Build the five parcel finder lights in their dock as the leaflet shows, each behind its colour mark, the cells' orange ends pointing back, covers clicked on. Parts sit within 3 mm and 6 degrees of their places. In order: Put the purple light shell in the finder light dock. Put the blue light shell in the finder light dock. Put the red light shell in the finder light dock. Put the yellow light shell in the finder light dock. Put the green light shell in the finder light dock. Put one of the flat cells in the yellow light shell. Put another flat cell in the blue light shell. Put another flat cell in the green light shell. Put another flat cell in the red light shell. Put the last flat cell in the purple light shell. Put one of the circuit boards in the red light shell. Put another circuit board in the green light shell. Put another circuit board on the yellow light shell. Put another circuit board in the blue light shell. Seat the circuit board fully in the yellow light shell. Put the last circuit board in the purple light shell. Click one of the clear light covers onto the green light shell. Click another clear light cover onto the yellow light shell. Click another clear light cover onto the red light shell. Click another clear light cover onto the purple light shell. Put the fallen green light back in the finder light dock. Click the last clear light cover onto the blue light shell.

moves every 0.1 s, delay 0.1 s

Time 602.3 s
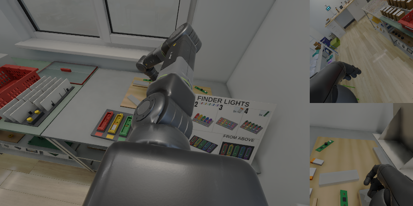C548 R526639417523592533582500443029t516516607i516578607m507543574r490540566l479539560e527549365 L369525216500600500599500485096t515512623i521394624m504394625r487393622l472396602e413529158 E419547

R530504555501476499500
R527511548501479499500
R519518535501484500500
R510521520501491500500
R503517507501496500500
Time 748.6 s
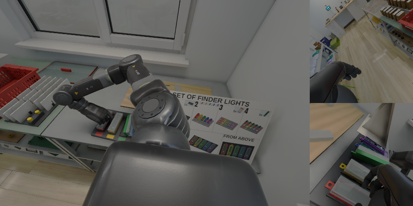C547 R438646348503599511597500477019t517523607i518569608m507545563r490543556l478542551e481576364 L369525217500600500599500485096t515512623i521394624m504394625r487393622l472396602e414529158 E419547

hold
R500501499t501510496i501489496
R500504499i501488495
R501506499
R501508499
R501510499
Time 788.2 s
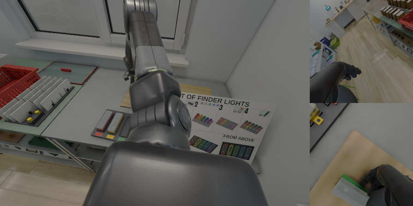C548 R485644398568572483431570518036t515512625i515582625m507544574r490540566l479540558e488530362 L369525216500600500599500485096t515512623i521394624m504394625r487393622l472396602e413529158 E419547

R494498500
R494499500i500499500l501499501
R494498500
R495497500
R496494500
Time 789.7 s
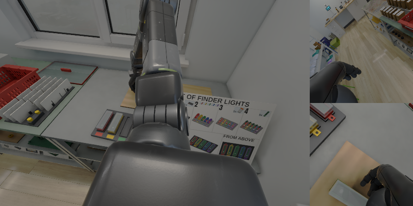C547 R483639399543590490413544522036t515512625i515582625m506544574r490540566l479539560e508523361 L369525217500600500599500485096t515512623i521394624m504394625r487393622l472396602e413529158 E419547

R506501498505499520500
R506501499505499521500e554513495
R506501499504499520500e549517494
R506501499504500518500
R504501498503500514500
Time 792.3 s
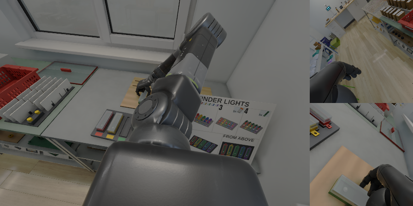C548 R486648399500600500403500524025t515519624i515575625m506544574r490540566l479539560e541540358 L369525216500600500599500485096t515512623i521394624m504394625r487393622l472396602e413529158 E419547

Rt500505500i500496500
Rt500504500i500496500
Rt500504500i500496500
Rt500502499i500498499
Rt501508498i501492498m500500498r500500498l500500498
Rt501514497i501487497m500500497r500500497l501500497
Rt501516497i501485497m500500497r500500497
Rm500500497r500500497l501501497
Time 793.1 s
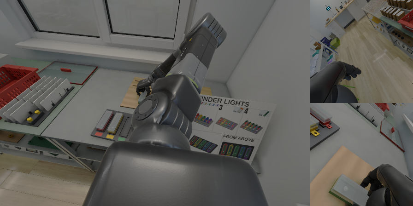C548 R486648399500600500403500524018t515524624i515570625m506544572r490540564l479539558e541540358 L369525216500600500599500485096t515512623i521394624m504394625r487393622l472396602e413529158 E419547

Rt501515496i502485496m500500497r500500497
Rm500500497r500500497l501500498
Rm500500497r500500497l500500498
hold
Rm500500497r500501497l500500498
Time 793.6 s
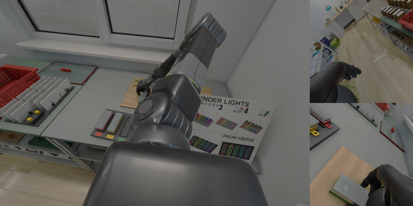C548 R486648399500600500403500524018t515524624i515570625m506544567r490540559l479540554e541540358 L369525216500600500599500485096t515512623i521394624m504394625r487393622l472396602e413529158 E419547

R499492499
R499480499m500500497l500501498
R490472498m500501498r499501498
R472472495
R454479492
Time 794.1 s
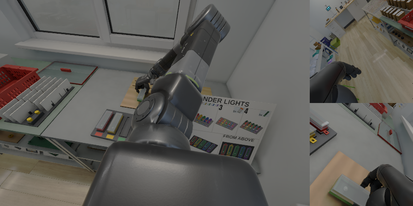C547 R481639399500600501403500524018t515524624i515570625m506545563r490541556l478541551e539532357 L368525216500600500599500485096t515512623i521394624m504394625r487393622l472396602e413529158 E419547

R443487489m500500499r500502499l500501499
R439493485
R439496479
R445498471
R452498460
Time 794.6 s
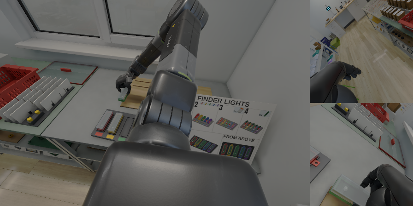C548 R452636390500600500403500524018t515524624i515570625m506545562r490543556l478542551e520528362 L369525216500600500599500485096t515512623i521394624m504394625r487393622l472396602e413529158 E419547

R468498450500499500500
R489498442
R510498440
R525497443e523496494
R535498447e527496493
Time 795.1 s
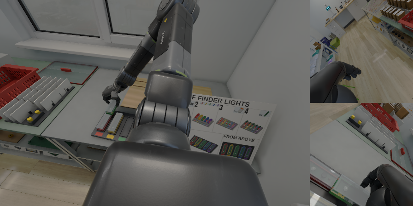C547 R449635363501600501403500523018t515524624i515570625m506545562r490543556l478542551e520525361 L369525217500600500599500485096t515512623i521394624m504394625r487393622l472396602e414529158 E419547

R541499451e529497491
R540501457
R535505465
R524511476
R512517488
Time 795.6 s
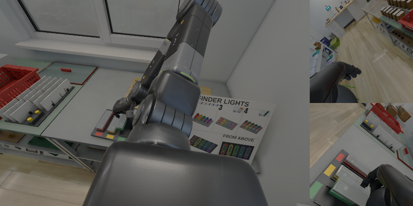C547 R467639342500600500403500523018t515524624i515570625m506545562r490543556l478542551e532526358 L369525217500600500599500485096t515512623i521394624m504394625r487393622l472396602e413529158 E419547

R503516496
hold
R499501499
R500499499
hold
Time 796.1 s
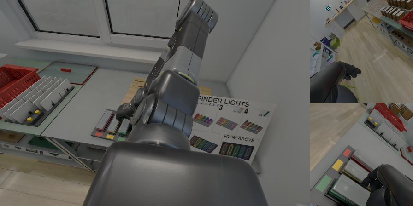C547 R467642342500600500403500523018t515524624i515570625m506545562r490543556l478542551e531531360 L369525217500600500599500485096t515512623i521394624m504394625r487393622l472396602e413529158 E419547

hold
R500500500499500500500
R500502501498500500500
R500504500
R500505499
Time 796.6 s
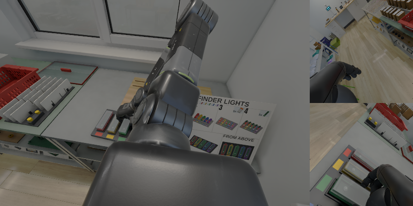C547 R468643342500600498403501523018t515524624i515570625m506545562r490543556l478542551e531531360 L369525217500600500599500485096t515512623i521394624m504394625r487393622l472396602e413529158 E419547

R500505499
R500505499
R500503499
R500502499
hold
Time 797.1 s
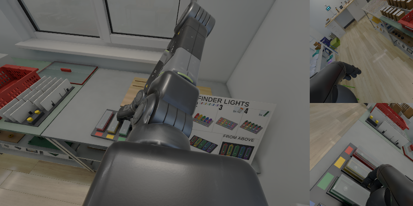C547 R468646342500600498403501523018t515524624i515570625m506545562r490543556l478542551e531534361 L369525217500600500599500485096t515512623i521394624m504394625r487393622l472396602e413529158 E419547

hold
hold
Rt500508499i501493499
Rt500499500i500499500
Ri500501500
Rt500499500i500501500
Rt500498500i500502500
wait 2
Rt500498500m500499503r500499502l500499501
R499497499m500499507r500496504l501498505
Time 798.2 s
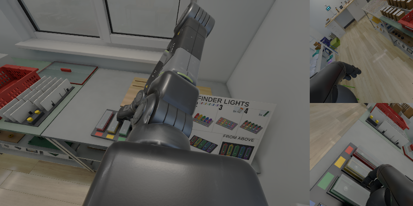C547 R468646342500600498403501523024t515520624i515573625m506544564r490542557l478541551e531534361 L369525217500600500599500485096t515512623i521394624m504394625r487393622l472396602e413529158 E419547

R499493499i500501500m500498507r500499505l500499504
R500487499m500500506r500499503l501498504
R500480500m500500505r500501505l501499504
R500476499m500501504l501499504
R500476499
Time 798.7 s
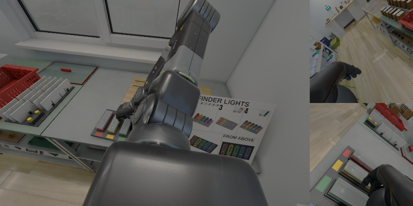C547 R468638342500600498403501523025t515519624i515574625m506543573r490541564l479539558e532527358 L369525217500600500599500485096t515512623i521394624m504394625r487393622l472396602e413529158 E419547

R500479499r500500502
R499483500l500500501
R499489499r500499501
Rr500499501
hold
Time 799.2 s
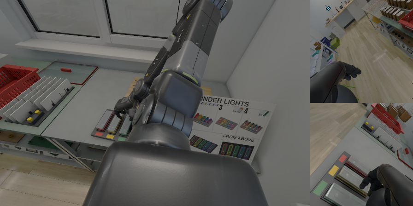C547 R468632342500600498403501523025t515519624i515574625m506544574r490540566l479539560e534520354 L369525217500600500599500485096t515512623i521394624m504394625r487393622l472396602e413529158 E419547

hold
Rt500499500i500502500
Rt500492501i499509501
Rt500481501i499520501
Rt500475500i500526499
Rt501476498i501520498
Ri501512497
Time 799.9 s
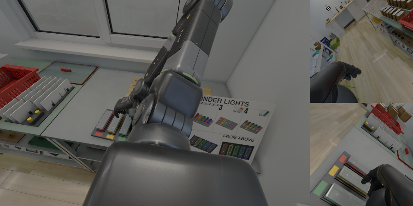C547 R468632342500600498403501523059t515498625i514598626m506544574r490540566l479539560e534520354 L369525217500600500599500485096t515512623i521394624m504394625r487393622l472396602e413529158 E419547

hold
hold
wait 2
Ri500503499
hold
hold
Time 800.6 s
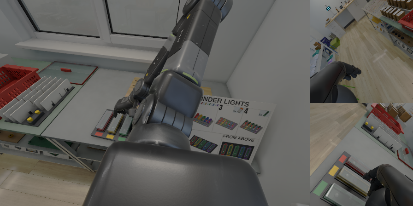C547 R468632342500600498403501523071t516488623i515604624m506544574r490540566l479539560e534520354 L369525217500600500599500485096t515512623i521394624m504394625r487393622l472396602e413529158 E419547

hold
hold
R502499510500492500500t499508501i500496501
R505499521500483501500t499514501i500491501
R510499532500475501500t500515499i500488501
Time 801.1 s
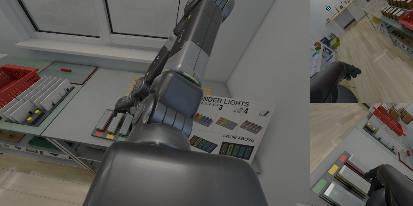C547 R469632348500600498400500507058t515498624i515597626m506544574r490540566l479539560e537521353 L369525217500600500599500485096t515512623i521394624m504394625r487393622l472396602e413529158 E419547

R513500537500469500500t500512494i500490499
R517501541501465499500t500511488i500489491
R519501541500462500500t501511485i501488484
R520501541500461500500t500506491i501489484e504534511
R520501539500461500500t501506493i500497492e493530515
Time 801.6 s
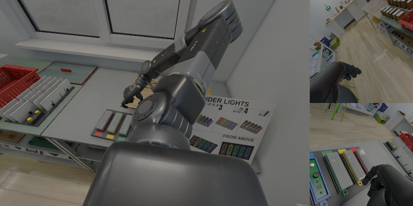C547 R477633367500600499413500451032t516514610i516579611m506544574r490540566l479539560e547535353 L369525217500600500599500485096t515512623i521394624m504394625r487393622l472396602e413529158 E419547

R522502537500462499500i500497497e484525517
R524503536500461499500t500502500i500499501e477521518
R525503534500461499500t499501499i500499499e474521518
R526503532500461499500t500503499
R528503530500461499500t500506498i500496498m500500498r500500498l500501498
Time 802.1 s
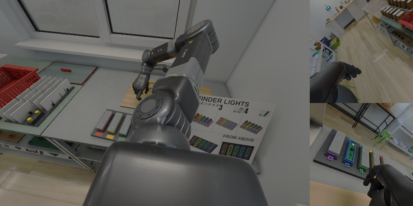C548 R490635386500600500463500407027t516518607i516577608m506544574r490540566l479539560e537546361 L368525216500600500599500485096t515512623i521394624m504394625r487393622l472396602e413529158 E419547

R530503529500461499500t500499500i500499500m500500501r499500500l500501500
R532503528500461500500m500500501r500500501
R533503526501461500500i500501500r500500501l500500501
R535503524501460499500t500499500
R537502523501460499500
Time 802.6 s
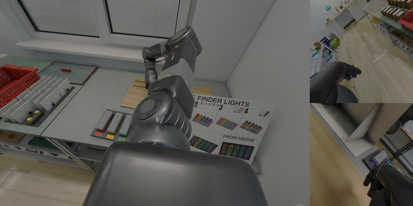C548 R507637401500600500531500405027t516518607i516576607m506544574r490540566l478540559e528551365 L368525216500600500599500485096t515512623i521394624m504394625r487393622l472396602e413529158 E419547

R538502521500461499500
R540502519500461499500
R541501518501461499500e512493496
R543500516501460500500
R544501514500460500500
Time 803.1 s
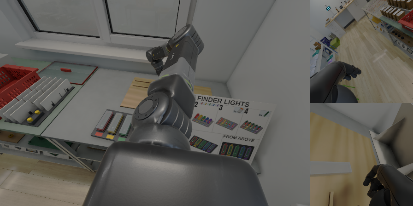C548 R528638411500600500585500447027t516518607i516576607m506544574r490540566l478540560e532548364 L368525216500600500599500485096t515512623i521394624m504394625r487393622l472396602e413529158 E419547

R545503512500462500500
R541509510501466500500
R536516508501471500500
R522521504500481500500
R509521501500491500500e497509503
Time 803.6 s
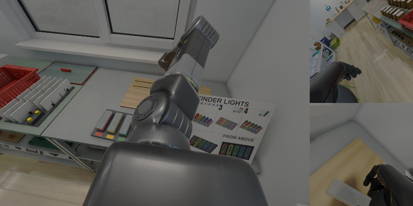C547 R547644416500600499600500498027t516518606i516576607m506544574r490540566l478540560e537543361 L368525216500600500599500485096t515512623i521394624m504394625r487393622l472396602e413529158 E419547

R501514500e497509503
hold
R500499499501500499500
hold
hold
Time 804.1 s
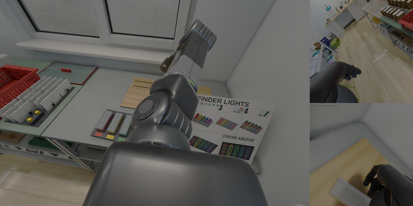C548 R548648417500600500600500501027t516518606i516576607m506544574r490540566l478540560e536545361 L368525216500600500599500485096t515512623i521394624m504394625r487393622l472396602e413530158 E419547

R497500499
R497502500
R497504500
R499505499
R499505498
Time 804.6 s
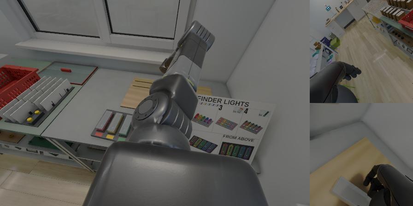C548 R547650417500600500600500501027t516518606i516576607m506544574r490540566l478540560e535546362 L368525216500600500599500485096t515512623i521394624m504394625r487393622l472396602e413530158 E419547

R499504499
R499502499
R500501499
hold
hold
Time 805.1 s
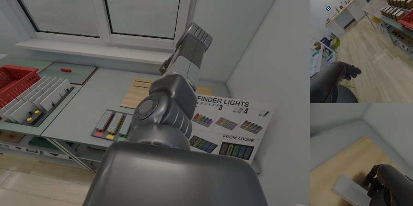C548 R547652417500600500600500501027t516518606i516576607m506544574r490540566l478540560e534547363 L368525216500600500599500485096t515512623i521394624m504394625r487393622l472396602e413530158 E419547

hold
Rt501505500i501495500
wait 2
Ri500495500
hold
Rt500497500i499500500
Rt500501499i501498499m500500499r500500499l501500499
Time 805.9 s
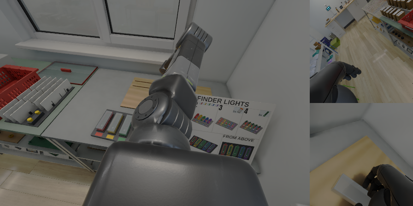C547 R547652417500600500600500501021t517521607i517570608m506544574r490540566l478540559e534547363 L368525216500600500599500485096t515512623i521394624m504394625r487393622l472396602e413530158 E419547

Rm500500497r500500497l501500498
Rt500504499i501496499l500500497
Ri500496499m500500497r500500497
Ri500495499m500500497r500501498l500500498
Rt500504499m500500497r500501498
Ri501494498m500500497r500501498l501501498
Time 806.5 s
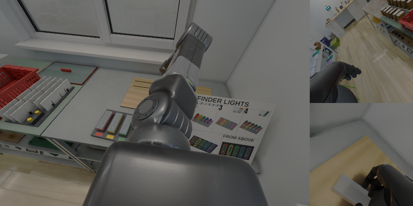C547 R547652417500600500600500501019t517523607i517569608m506544570r490540562l478540556e534547363 L368525216500600500599500485096t515512623i521394624m504394625r487393622l472396602e413530158 E419547

R499497499t500505499i501493498r500501498
R499486499
R498473497500501500500t500507497i501491497m500500498r500501498l500501498
R489466485501502500500
R477469471501502500500t501509496i502490496m500500497r500501497l500500498e517476486
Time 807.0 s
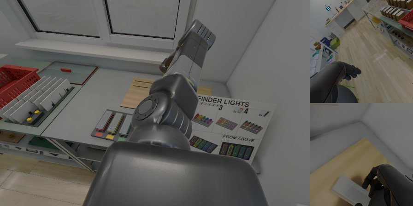C548 R546645416500600500600500500019t517523607i517569608m506544566r490542559l479541553e538541359 L368525216500600500599500485096t515512623i521394624m504394625r487393622l472396602e413530157 E419547

R466479459501503500500e513481488
R460489452502504500500e507487492
R458497449502504500500t500509497m500501498r499501499l500501499e501492497
R457499448501504500500e498497500
R457500447501504500500e495502503
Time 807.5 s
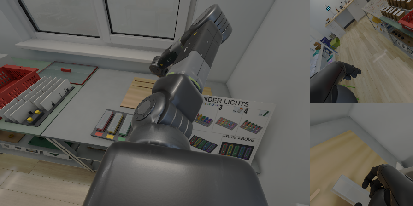C547 R528638394500600504600500495019t517523607i517569608m506545563r490543557l478542552e542534356 L368525217500600500599500485096t515512623i521394624m504394625r487393622l472396602e413529158 E419547

R457500447501504500500e492507506
R458500447501504500500e489511509
R457500447501505500500e486516512
R457500447501505500500
R457499448501504500500
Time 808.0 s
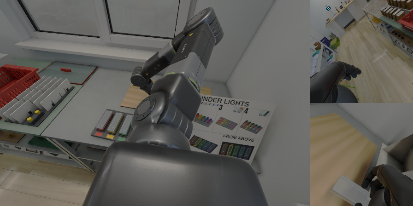C547 R507638368501600507599500487019t517523607i517569608m506545563r490543556l478542551e535540361 L369525217500600500599500485096t515512623i521394624m504394625r487393622l472396602e413529158 E419547

R458499448501504500500
R459499449501504500500
R463500453501504500500
R468502460501503500500
R479508474
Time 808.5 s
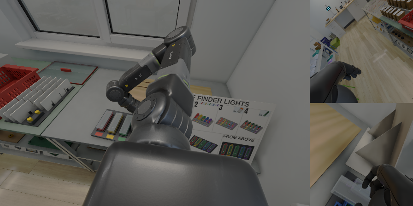C547 R487638343502600509598500480019t517523607i517569608m506545563r490543556l478542551e519556368 L369525217500600500599500485096t515512623i521394624m504394625r487393622l472396602e413529158 E419547

R489514486500501500500
R497511495
hold
hold
hold
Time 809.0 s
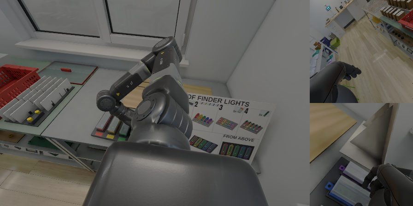C547 R483642338503600509598499479019t517523607i517569608m506545563r490543556l478542551e514560369 L369525217500600500599500485096t515512623i521394624m504394625r487393622l472396602e413529158 E419547

hold
R500500498502500500500
R501501498503500500500
R501504498
R501505499501500500500
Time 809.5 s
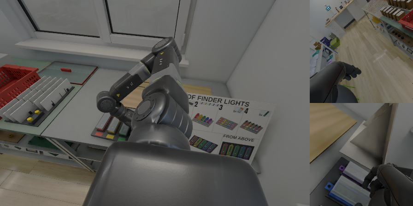C547 R483643338502599512598500479019t517523607i517569608m506545563r490543556l478542551e513561369 L369525217500600500599500485096t515512623i521394624m504394625r487393622l472396602e413529158 E419547

R500506499
R500504499
R500503499
hold
R500500499
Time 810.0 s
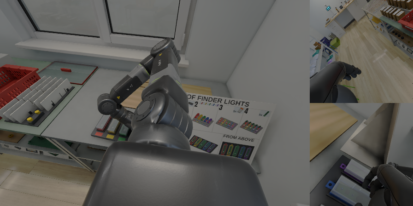C547 R483646338503599512598500479019t517523607i517569608m506545563r490543556l478542551e512562369 L369525217500600500599500485096t515512623i521394624m504394625r487393622l472396602e413529158 E419547

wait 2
R500501499t501510496i502488495r500500499
R500503499t501511496
R500505499
R500507500
R500509500
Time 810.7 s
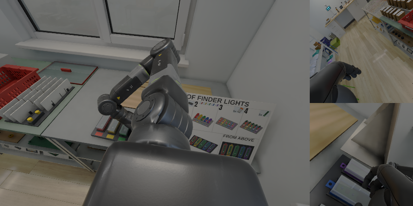C547 R483646338502599512598500479020t518523607i518569607m506545563r490543556l478542551e512563369 L369525217500600500599500485096t515512623i521394624m504394625r487393622l472396602e413529159 E419547

R500510500
hold
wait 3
R500505500
R500502500
R500499500
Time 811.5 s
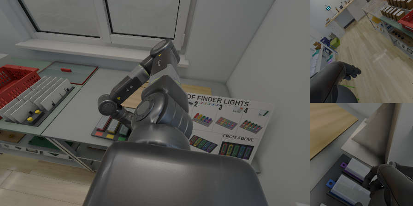C547 R483647338502599512598501479020t518523606i518569607m506545563r490543556l478542551e512563369 L369525217500600500599500485096t515512623i521394624m504394625r487393622l472396602e413529159 E419547

R500496500
R500495499
R501494499
hold
R500497499
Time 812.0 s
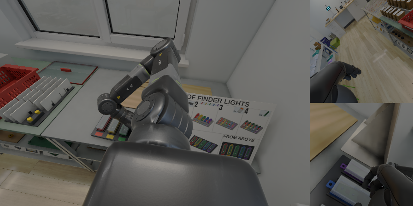C547 R483645338502599512598500479019t518523607i518569608m506545563r490543556l478542551e513562369 L369525217500600500599500485096t515512623i521394624m504394625r487393622l472396602e413529158 E419547

hold
hold
hold
R500501499
R500503499t500509497i501491497
Rt500503499i500497499
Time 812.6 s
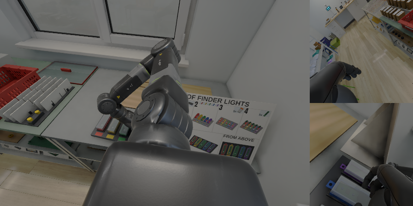C547 R483645338502599512598500479019t518523607i518569608m506545563r490543556l478542551e512562369 L369525217500600500599500485096t515512623i521394624m504394625r487393622l472396602e413529158 E419547

Rt500499500i500501500
Rt500498500
Rt500497500i500502500
Rt499496500i499505500m500499502r500499502l500499501
Rt499498500m500499506r500498504l500498503
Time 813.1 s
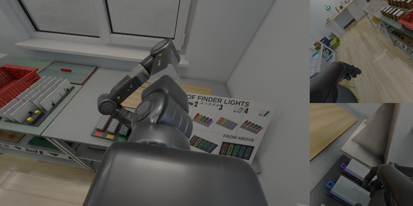C547 R483646338502599512598500479024t517520607i518571608m506545563r490543556l478542551e512562369 L369525217500600500599500485096t515512623i521394624m504394625r487393622l472396602e413529158 E419547

Rt499499499r500497505l501498506
R500497499m500500506r500499506l500500504
R500486499m500500506l500500502
R500473500r500500504l500500502
R501460502m500500503r500500502
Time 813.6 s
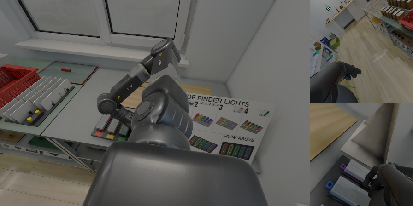C547 R483641338502599512598500479025t516519606i517574608m506544573r490540564l478540557e514560369 L369525217500600500599500485096t515512623i521394624m504394625r487393622l472396602e413529158 E419547

R501452507r500500502
R500452522l501500501
R500459537t500498500i499503499e527483494
R500472550t499492506i498509506
R500484558t499492508i499509508l500499501
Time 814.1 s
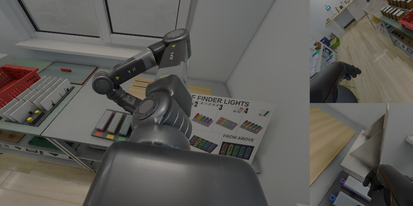C547 R483621349502599512598501479027t516518607i516576608m506544574r490540566l479540559e526551366 L368525217500600500599500485096t515512623i521394624m504394625r487393622l472396602e413529158 E419547

R500494561i499507507
R500497561i500502503
R500499556t500498502
R500499548
R500499536
